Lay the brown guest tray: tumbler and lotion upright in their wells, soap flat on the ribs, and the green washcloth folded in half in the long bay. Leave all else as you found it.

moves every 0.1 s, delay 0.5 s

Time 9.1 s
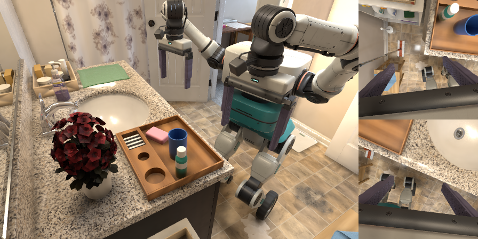C535 R496596458500600500430500571128e492542532 L545588363500600500430500571128e613540388

hold
R500498500 L500498500
R500494500e500494500 L500494500e500494500
R500489500e500488500 L500489500e501488500
R500484500e500483500 L500483500e501483500
R500479500e500480500 L500479500e499481500
R500474500e501478499 L500475500e498479501
R500476500e501479500 L500477500e499479501
R500480500e500480500 L500480500e500480500
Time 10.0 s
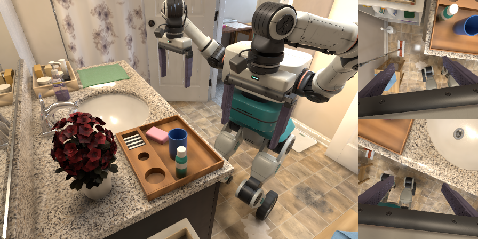C535 R496593458500600500430500571128e492539532 L545585363500600500430500571128e613538388

R500481500e500481500 L500481500e500480500
R500480500e500481500 L500480500e500480500
R500479500e500480500 L500479500e500480500
R500479500e500480500 L500479500e500480500
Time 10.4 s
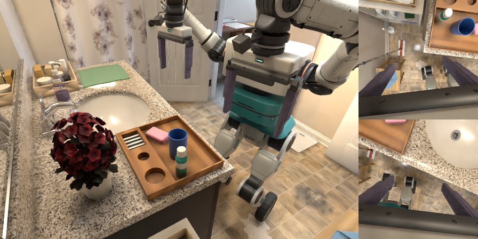C535 R496582458500600500430500571128e492530531 L545575363500600500430500571128e612529388

R500481500e500480500 L500481500e500480500
R500482500e500480500 L500481500e500480500
R500481500e500480500 L500480500e500480500
R500480500e500480500 L500480500e500480500
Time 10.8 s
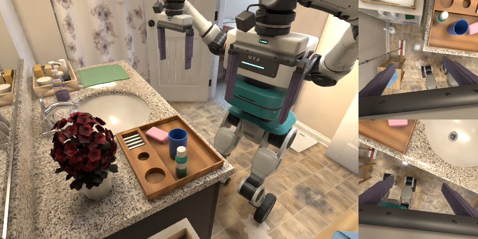C535 R496573458500600500430500571128e492521531 L545566363500600500430500571128e612520388

R500480500e500480500 L500480500e500480500
R500480500e500480500 L500481500e500480500
R500480500e500480500 L500481500e500480500
R500481500e500480500 L500481500e500480500
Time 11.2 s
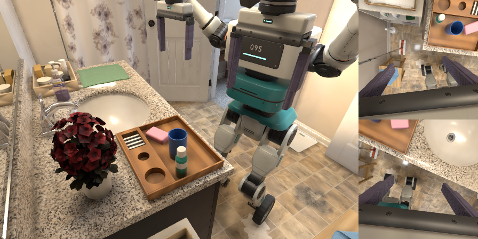C535 R496565458500600500430500571128e492512531 L545557363500600500430500571128e612511388

R500483500e499481500 L500482500e501480499
R500486500e498482501 L500486500e503481498
R500491500e499488501 L500492500e502487498
hold
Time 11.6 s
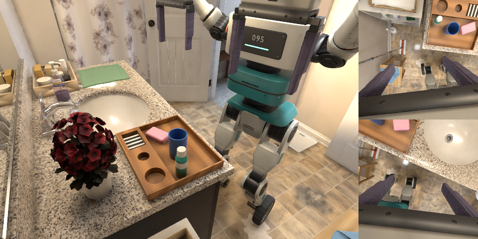C535 R496556458500600500430500571128e492503531 L545548363500600500430500571128e612502388

hold
hold
hold
hold
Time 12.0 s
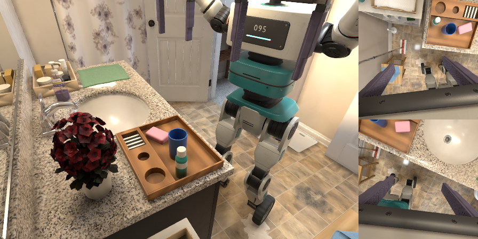C535 R496549458500600500430500571128e492496532 L545542363500600500430500571128e613494387

B500500498
R500500500 B500500492
B500500484
B500500476
R499500501 L499499501 B500500468
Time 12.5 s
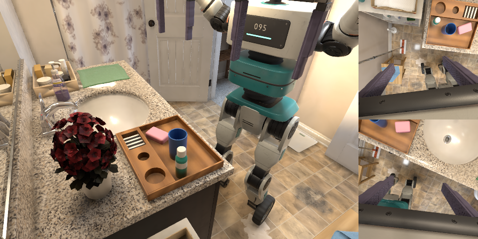C535 R496549458500600500430500571128e492496532 L545542363500600500430500571128e613494388

B500500461
R500500501 L499500501 B500500455
B500500449
B500500444
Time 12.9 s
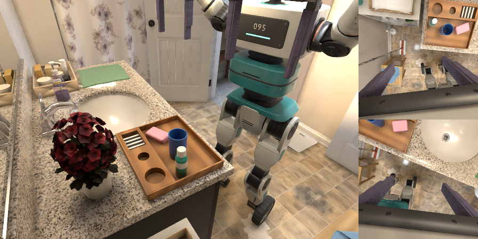C535 R495549463500600500433500574128e494496536 L539542365500600500433500574128e608494387

B500500438
B500500433
R500500501 L499500501 B500500429
B500500426
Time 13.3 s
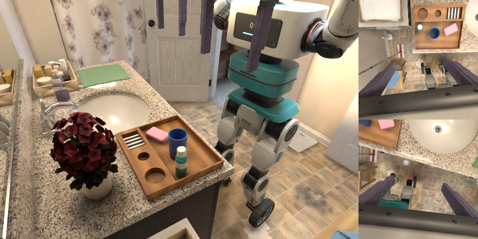C535 R492550478500600500444500583128e501496551 L522542375500600500444500583128e593494387

B500500423
B500500421
B500500419
B500500418
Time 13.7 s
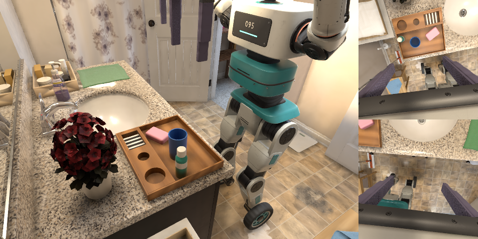C535 R492550500500600500462500592128e515496570 L500542394500600500462500592128e572494391

B500500419
B500500420
B500500421
B500500423
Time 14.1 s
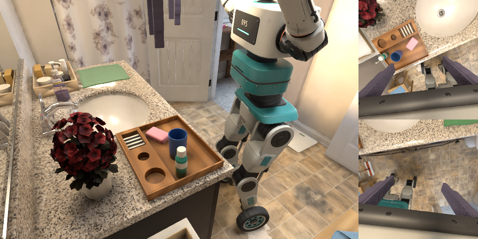C535 R497550527500600500485500599128e537496589 L479542422500600500485500599128e549494401

B500500426
B500500430
B500500434
B500500439
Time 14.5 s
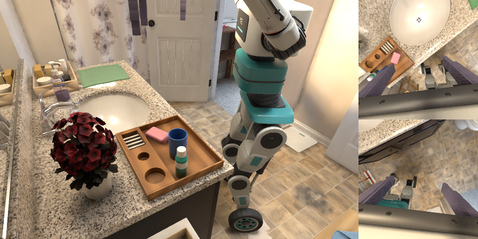C535 R509550552500600500510500599128e563496602 L466542454500600500510500599128e528494417

B500500444
L500500499 B500500450
B500500456
B500500463
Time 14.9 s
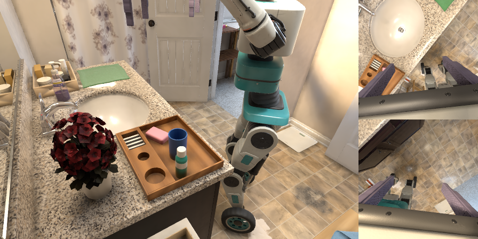C535 R524550570500600500532500595128e588496607 L461542485500600500532500595128e514494435

B500500470
R499500500 L499500499 B500500477
B500500485
R499500499 L500500498 B500500493
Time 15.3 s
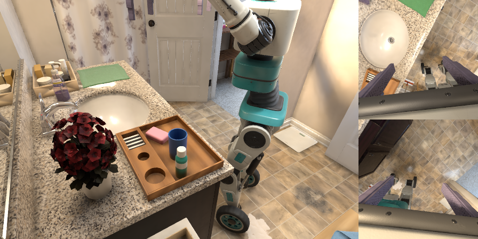C535 R538550581500600500546500589128e607496608 L462542507500600500546500589128e506494449

L500500499 B503500498
B512500500
B524500500
B536500500
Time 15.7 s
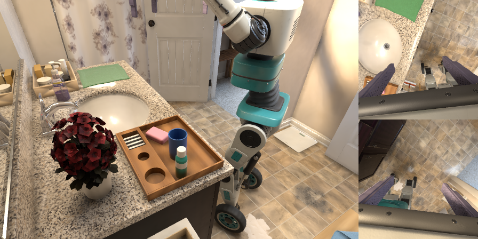C535 R545550586500600500553500585128e615496607 L463542517500600500553500585128e503494457

B545500499
B553500499
B559500499
B562500500
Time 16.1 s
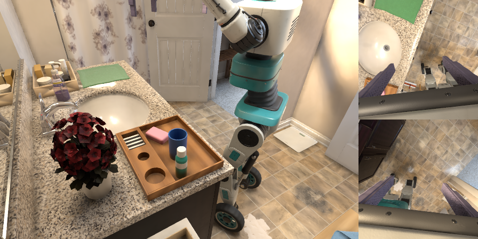C535 R541549588499600500553500585128e611496610 L460541520500600500553500585128e498494459

B563500500
B562500499
B559500499
B553500500
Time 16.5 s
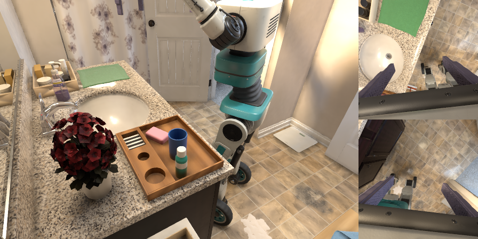C535 R522549601500600500553500585128e592496622 L440542532500600500553500585128e479494472

B545500500
R501499499 B536500500
B526500500
B514500500
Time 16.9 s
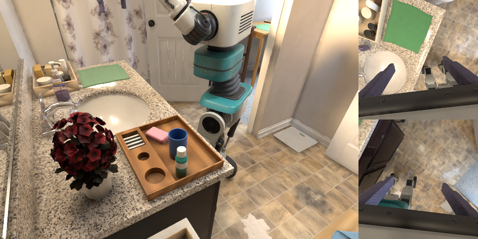C535 R498550616500600500553500585128e569496637 L416542548500600500553500585128e456494487

B504500502
B499500510
B499500521
L499500499 B500500533
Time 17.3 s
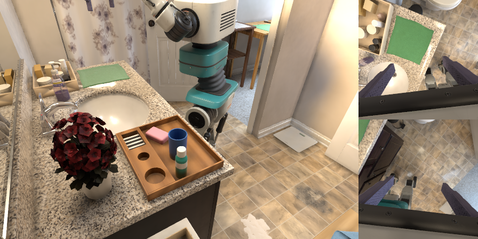C535 R483550625500600500553500585128e555496646 L402542557500600500553500585128e441494496

L498501499 B501500544
R499500499 L499500498 B501500554
B500500562
B500500568
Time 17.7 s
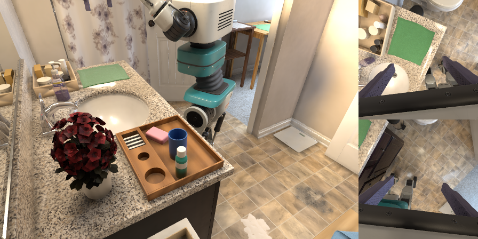C535 R481549623500600500551500586128e550496646 L401541552500600500551500586128e442494493

B500500573
R499500500 B500500575
B500500575
L501500499 B500500574
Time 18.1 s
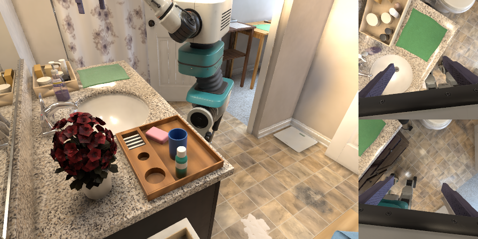C535 R466549613500600500536500593128e531496646 L399542530500600500536500593128e449494477

B500500571
B500500565
L500500501 B500500558
B500500550
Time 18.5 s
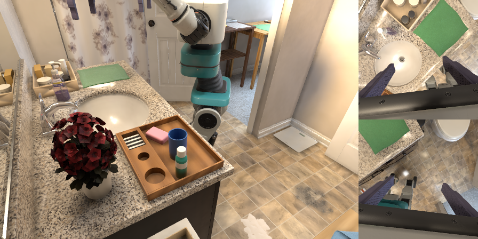C535 R449549593500600500514500599128e505496641 L403542497500600500514500599128e464494458

R501500501 B500500540
L500500501 B500500528
B500500516
R500500502 L499500502
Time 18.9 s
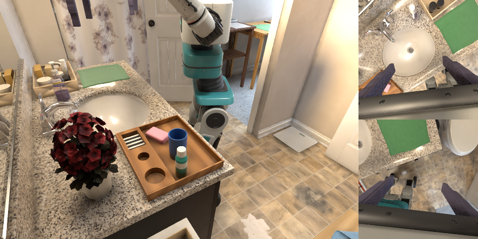C535 R438549574500600500494500600128e483496632 L412542470500600500493500600128e480494444

hold
hold
hold
R500500499
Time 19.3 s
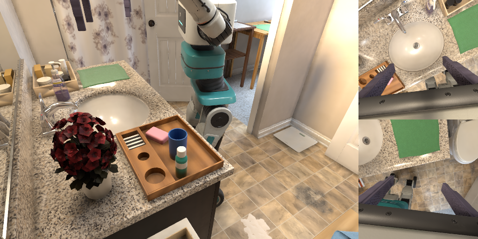C535 R434549564500600500484500599128e474496627 L418542459500600500484500599128e488494439

hold
hold
L508505493500498501497
L517511484499496501491
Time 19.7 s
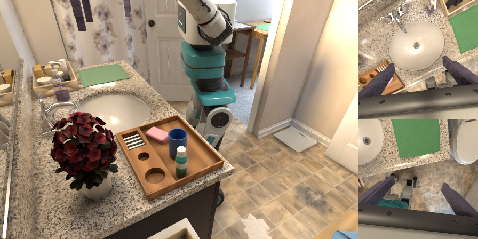C535 R434549565500600500484500599128e474496627 L418542459500600500484500599128e488494439

L525516476499495502500e526505463
L530520472499494503485
L532522469499493503500
L533522469499493502494e533518460
L534522469499493502500e532523462
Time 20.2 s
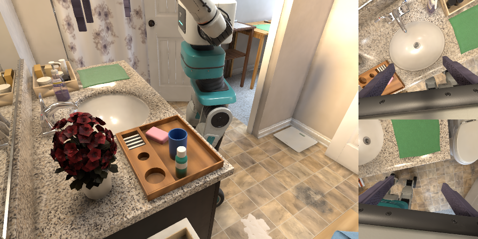C535 R434550565500600500484500599128e474496627 L421544457499600500482500598128e492494434

L533522469499493502494e533526466
L533522469499493501500e531533468
L534522469498493501494e531538471
L534522469498493502500e534537476
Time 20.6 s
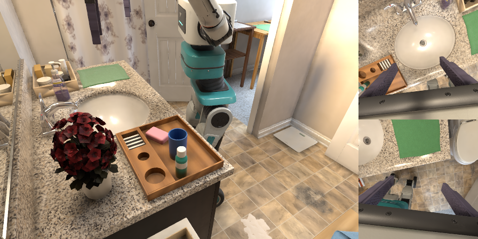C535 R434549564500600500484500599128e474496627 L434553444495600497473501596107e507499415

L533521469499493502494e534539480
L533522469499494502500e532546483
L533523468498493502500e532551487
L533523468498493501500
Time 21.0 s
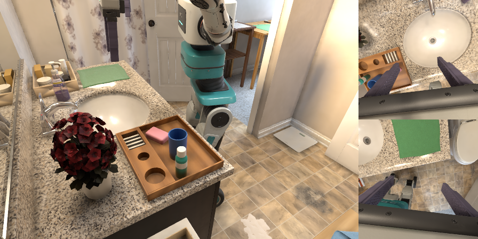C535 R434549564500600500484500599128e474496627 L448562430492600495462501593095e522514400

L534522469498493501500
L534521469498493502500
L533522469499493502497e534543508
L533523468499493501500e538532512
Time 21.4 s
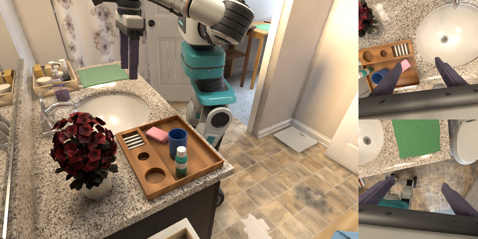C535 R434549564500600500484500599128e474496627 L463572416487599492453501588089e538535392

L534522468498493501500e541523516
L533521469498493502500e542516519
L532520471498493502500e542508521
L526516476498495501500e534502518
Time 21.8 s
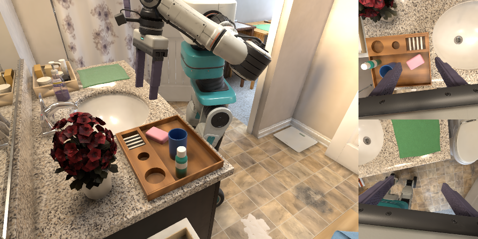C535 R434549564500600500484500599128e474496627 L478582402484598489443500582089e553556393

L517511483498496501500e523498513
L508506491
hold
L500500500
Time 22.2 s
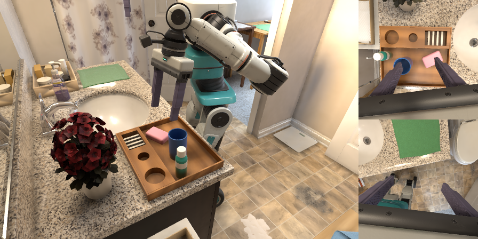C535 R434549564500600500484500599128e474496627 L492592389483597486435499576086e571564402

hold
L500502500
L500509499e504495502
L500518497e508491504
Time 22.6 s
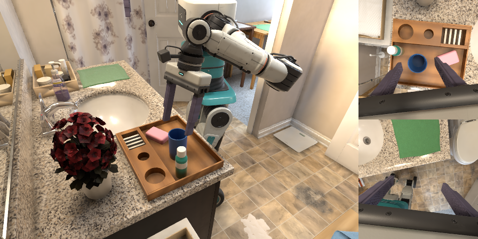C535 R434549564500600500484500599128e474496627 L499596382482597483431500572086e578564405

L499527498e510496506
L500531499e509501507
L500527500e507502506
L500520500500500500465e505503504
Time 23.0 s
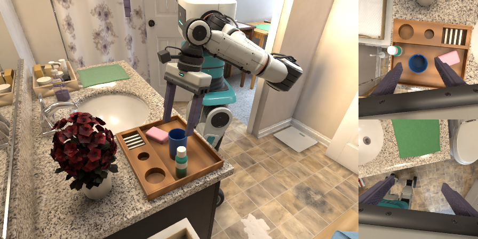C535 R434549564500600500484500599128e474496627 L499598382482597483431500572086e579563406

L500511500e503501502
L500504500
L500502500
L500501500
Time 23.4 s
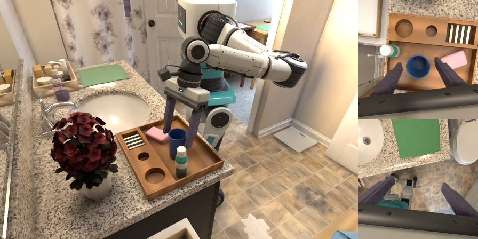C535 R434549564500600500484500599128e474496627 L499610381482597483431500573086e582562408

hold
hold
L500501500500500500490
hold
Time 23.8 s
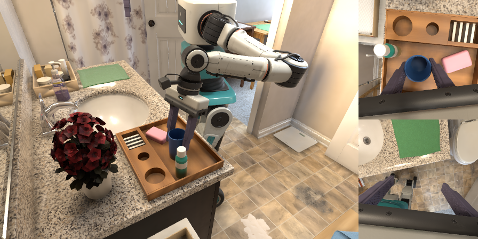C535 R434549565500600500484500599128e474496627 L499613381482597483431500572058e583562408

hold
L500488500
L497476499
L484475493e481494485
L470481484e470492478
L464490472
L467497463
L481500457
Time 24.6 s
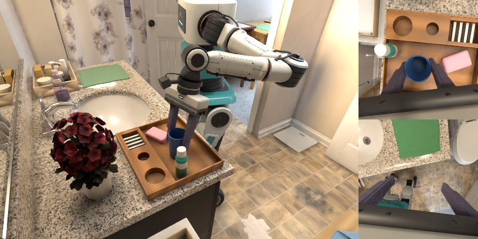C535 R434549564500600500484500599128e474496627 L499609381482597483431500572058e582561407

L494501456
L500505468
L501510482
L502508492
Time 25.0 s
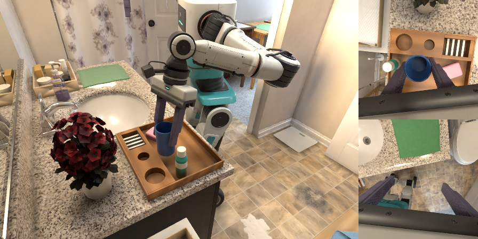C535 R434549564500600500484500599128e474496627 L486603372483597484431500573058e567556398

hold
hold
L500500500
hold
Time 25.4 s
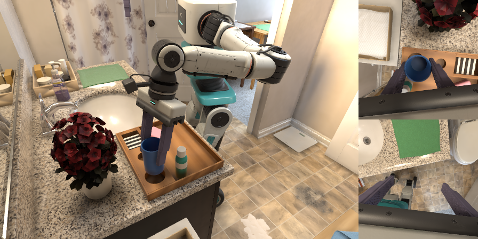C535 R434549564500600500484500599128e474496627 L482604357482597484431500573058e563553396

L500501499
L500503499
L500508500e501505501
L500512500
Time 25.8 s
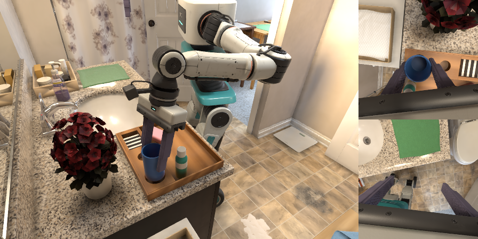C535 R434549564500600500484500599128e474496627 L483606355482597483431500572058e563553396

L500514500
L500514500500500500517
L500509500
L500504500
hold
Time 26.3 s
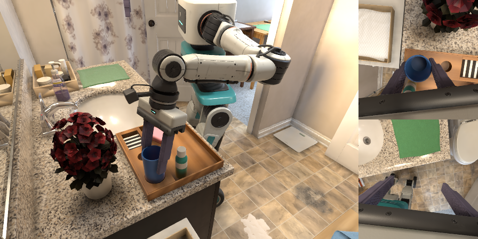C535 R434549564500600500484500599128e474496627 L483609355482597483431500572058e563554396

hold
hold
hold
hold
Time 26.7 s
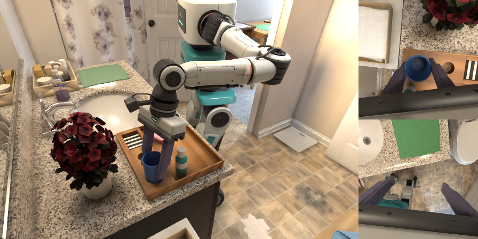C535 R434549565500600500484500599128e474496627 L483613355482597483431500572058e563554396

hold
L500490500
L500479500
L500469501
L502463501500500500494
L512464503500497500500
L522471506500493500487e509506504
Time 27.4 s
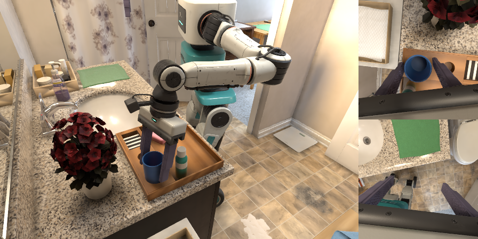C535 R434549564500600500484500599128e474496627 L483613355482597483431500572075e563554396

L532484509500490500500e516513508
L536496510501489499500e524510512
L530501508501491499500e522501511
L521502506500493500500e518495509
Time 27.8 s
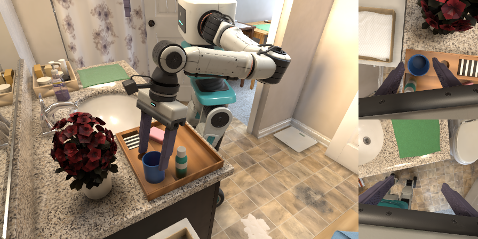C535 R434549564500600500484500599128e474496627 L484599356482597483431500572075e563553396

L510501503500496500500
hold
hold
hold
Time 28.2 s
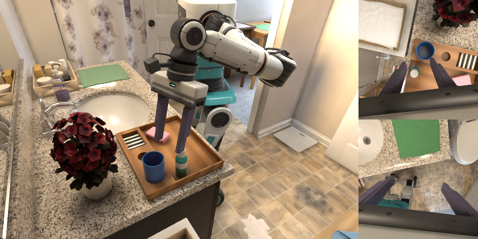C535 R434549564500600500484500599128e474496627 L498593359485597480421500561062e572557401

L500512500
L500524500
L500532500
L500535500e506506505
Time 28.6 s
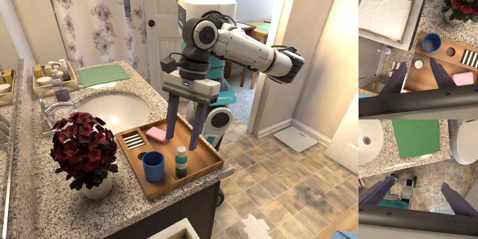C535 R434549564500600500484500599128e474496627 L501593360486597479418500557062e575556402

L500531500
L500524500500500500464
L501514500
L500506500
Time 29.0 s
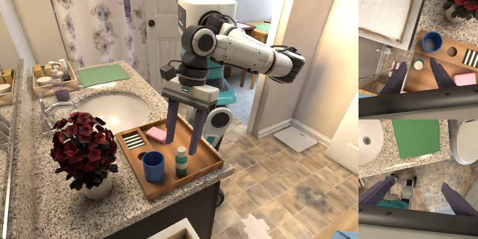C535 R434549564500600500484500599128e474496627 L501600360486597480418500557062e577556403

hold
hold
hold
L500500500500500500492
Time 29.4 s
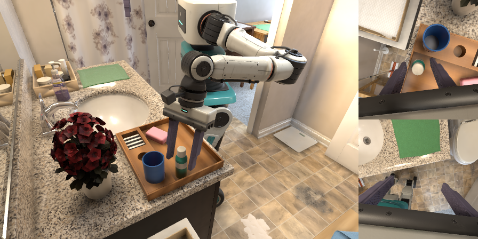C535 R434549564500600500484500599128e474496627 L501612360486597480418500557058e579558405

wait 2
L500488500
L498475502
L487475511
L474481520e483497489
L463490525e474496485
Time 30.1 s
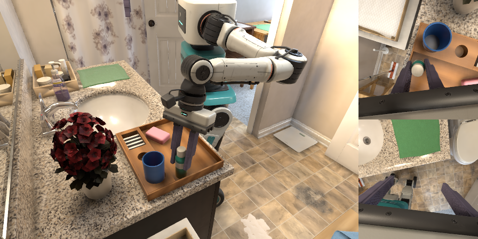C535 R434549564500600500484500599128e474496627 L501613360486597480418500557033e579557405

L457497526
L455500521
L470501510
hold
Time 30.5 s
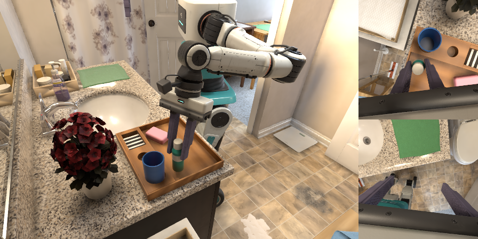C535 R435549564500600500484500599128e474496627 L496603365486597479418500557034e574556402

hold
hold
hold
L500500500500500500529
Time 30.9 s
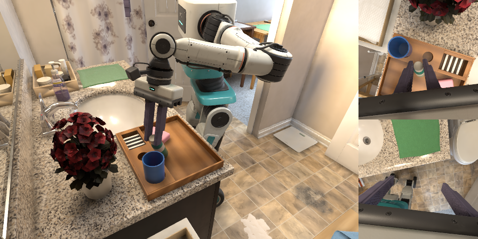C535 R434550564500600500484500599128e474496627 L479603374487597479418501557025e561552395

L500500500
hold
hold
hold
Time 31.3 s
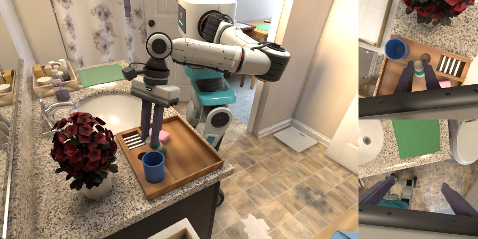C535 R434549564500600500484500599128e474496627 L479603373486597480418500557025e562552396

hold
L501501500501500499500
L501504502503500498500
L502508504506500496500
